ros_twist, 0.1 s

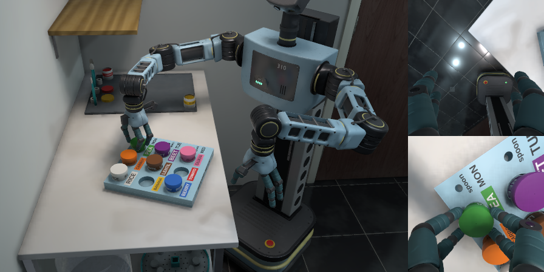R 565 -241 886, -1 0 -100, 7 100 0, 39, tips 19 -27 130, 19 28 131, -19 27 130, -19 -27 131. L 532 237 949, 0 0 -100, 0 -100 0, 112, tips 19 66 131, 19 -66 131, -19 -66 131, -19 66 131. Base. Camera 1218 635 1676, -61 -53 -58, -67 74 2

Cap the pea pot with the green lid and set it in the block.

right_twist: {linear: {x: 0.000, y: 0.000, z: 0.000}, angular: {x: 0.00, y: 0.00, z: 0.00}}
right_gripper: {position: 0.024}
right_thumb: {thumb_x: 0.000, thumb_y: 0.000, thumb_z: 0.000}
right_index: {index_x: 0.000, index_y: 0.000, index_z: 0.000}
right_middle: {middle_x: 0.000, middle_y: 0.000, middle_z: 0.000}
right_ring: {ring_x: 0.000, ring_y: 0.000, ring_z: 0.000}
left_twist: {linear: {x: 0.000, y: 0.000, z: 0.000}, angular: {x: 0.00, y: 0.00, z: 0.00}}
left_gripper: {position: 0.112}
left_thumb: {thumb_x: 0.000, thumb_y: 0.000, thumb_z: 0.000}
left_index: {index_x: 0.000, index_y: 0.000, index_z: 0.000}
left_middle: {middle_x: 0.000, middle_y: 0.000, middle_z: 0.000}
left_ring: {ring_x: 0.000, ring_y: 0.000, ring_z: 0.000}
cmd_vel: {linear: {x: 0.000, y: 0.000}, angular: {z: 0.00}}
